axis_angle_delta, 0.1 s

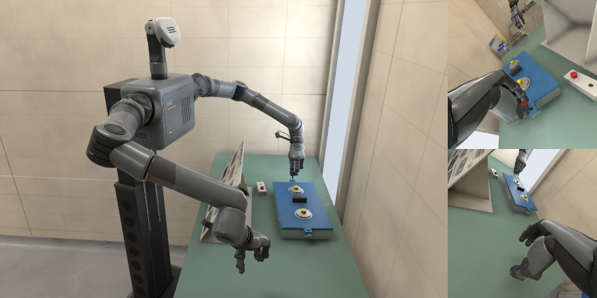R 546 -345 139, 0 1 -100, 39 92 1, 58, tips 16 9 123, 27 83 125, 6 84 124, -13 40 66. L 532 320 101, 2 -9 -100, -35 93 -9, 6, tips 17 -33 123, 24 -55 125, 6 -55 124, -14 -43 57. Base. Camera 759 -1022 810, -36 84 -40, 92 39 -1

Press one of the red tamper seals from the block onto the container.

right position: 0.0 0.0 0.0; gripper: 5.8; thumb: 0.0 0.0 0.0; index: 0.0 0.0 0.0; middle: 0.0 0.0 0.0; ring: 0.0 0.0 0.0
left position: 0.0 0.0 0.0; gripper: 0.0; thumb: 0.3 -1.8 -0.6; index: -0.1 1.1 -0.4; middle: 0.0 0.8 -0.4; ring: 0.0 0.0 0.0
base: 0.0 0.0 0.0
